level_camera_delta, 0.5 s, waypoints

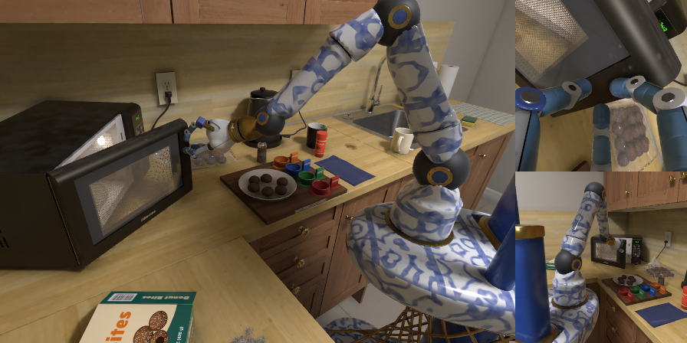R -174 350 754, -84 43 33, 21 -30 93, 22, tips 0 -19 146, 16 9 146, -16 10 147. Base. Camera 543, 2 49 87, 100 -4 0

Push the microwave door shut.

R388502554518474496499t500500500i500500500m500500499 B500500500
